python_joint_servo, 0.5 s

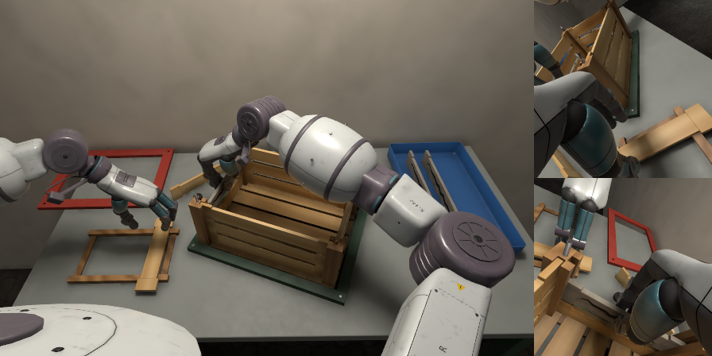R joints 122 19 -81 90 99 -63 -21, 723 180 122, 0 0 -100, 2 100 0, 3, tips 21 45 153, 29 68 155, 6 69 154. L joints -27 97 62 125 112 -56 -34, 561 306 98, 0 0 -100, -37 93 0, 58, tips 22 -19 153, 29 -97 155, 5 -97 155. Torso joints 286. Base. Camera 191 -175 764, 65 28 -71, 36 -93 -3
right.servo_j([2.130, 0.338, -1.415, 1.572, 1.728, -1.091, -0.363])
right.gripper.move(0.003)
right.move_thumb(0.021, 0.045, 0.153)
right.move_index(0.029, 0.068, 0.155)
right.move_middle(0.006, 0.069, 0.154)
left.servo_j([-0.466, 1.687, 1.080, 2.183, 1.953, -0.970, -0.597])
left.gripper.move(0.058)
left.move_thumb(0.022, -0.019, 0.153)
left.move_index(0.029, -0.097, 0.155)
left.move_middle(0.005, -0.097, 0.155)
torso.move(0.286)
base.move(0.000, 0.000, 0.000)

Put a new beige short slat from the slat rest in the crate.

right.servo_j([2.221, 0.326, -1.362, 1.544, 1.802, -1.173, -0.346])
right.gripper.move(0.000)
right.move_thumb(0.023, 0.063, 0.147)
right.move_index(0.029, 0.054, 0.150)
right.move_middle(0.006, 0.064, 0.152)
left.servo_j([-0.570, 1.683, 1.119, 2.200, 1.912, -0.921, -0.610])
